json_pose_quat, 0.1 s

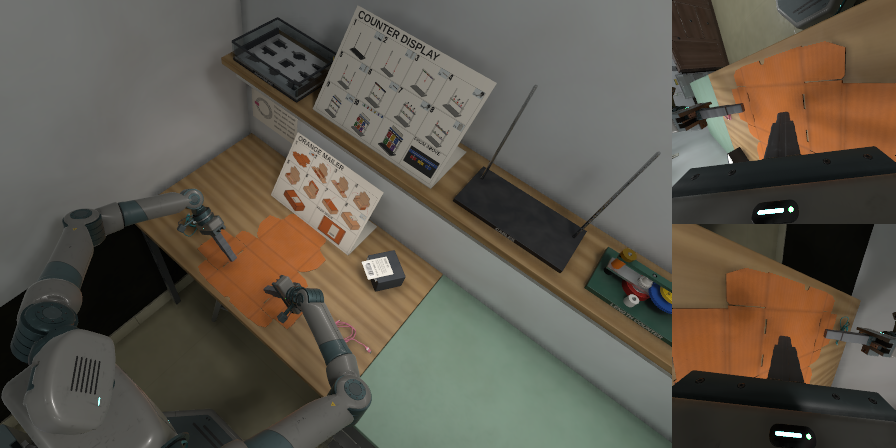R 628 113 865, 0 70 -71, 0 71 70, 0. L 630 302 866, 0 -71 -71, 0 71 -71, 0. Base. Camera 145 -397 2308, 49 30 -82, 64 -76 11
{"right": {"position": [0.628, 0.113, 0.865], "rotation": [0.001, 0.000, -0.925, -0.381], "gripper": 0.000}, "left": {"position": [0.630, 0.302, 0.866], "rotation": [0.003, 0.001, 0.924, -0.383], "gripper": 0.000}, "base": [0.000, 0.000, 0.000]}

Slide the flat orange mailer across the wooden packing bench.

{"right": {"position": [0.628, 0.113, 0.861], "rotation": [0.001, -0.001, -0.925, -0.379]}, "left": {"position": [0.630, 0.301, 0.862]}}
